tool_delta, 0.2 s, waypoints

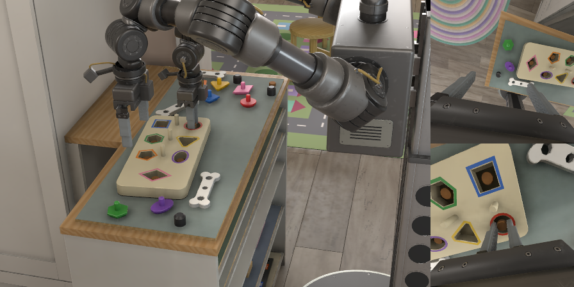R -100 971 1777, 0 100 0, 25 0 97, 21. L -204 765 1380, 0 100 0, 22 0 98, 110. Base. Camera 1024, -2 51 86, 100 4 0

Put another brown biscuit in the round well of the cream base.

R500501500500500500515 L500500500 B500500500
